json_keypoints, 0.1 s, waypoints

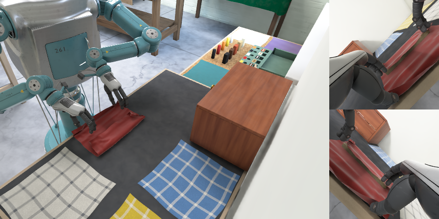R 498 -161 32, 33 9 -94, 90 25 34, 57, tips 15 11 124, 21 83 125, 4 83 125. L 472 14 31, 34 0 -94, -94 1 -34, 57, tips 15 -10 125, 21 -82 125, 4 -83 125. Base. Camera 1104 -426 687, -48 57 -67, 73 68 6
{"right": {"points": [457.9, -171.9, 144.3, 463.0, -171.0, 18.4, 532.5, -151.5, 44.8], "thumb": [15.0, 11.0, 124.4], "index": [21.4, 82.8, 125.3], "middle": [4.0, 83.1, 125.4]}, "left": {"points": [431.5, 14.4, 144.2, 436.3, 14.1, 18.3, 508.7, 13.5, 44.6], "thumb": [15.3, -10.3, 124.5], "index": [21.1, -81.7, 125.1], "middle": [4.3, -83.0, 125.3]}, "base": [0.0, 0.0, 0.000]}

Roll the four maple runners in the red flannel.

{"right": {"points": [454.1, -174.2, 142.1, 466.2, -170.6, 19.3, 519.0, -155.8, 38.7], "thumb": [15.2, 19.7, 124.4], "index": [21.3, 71.8, 125.3], "middle": [4.1, 72.1, 125.5]}, "left": {"points": [426.4, 14.7, 142.1, 438.7, 14.5, 19.2, 493.8, 13.9, 38.6], "thumb": [15.4, -18.8, 124.5], "index": [21.0, -71.1, 125.2], "middle": [4.3, -72.0, 125.3]}, "base": [0.2, 0.0, 0.000]}
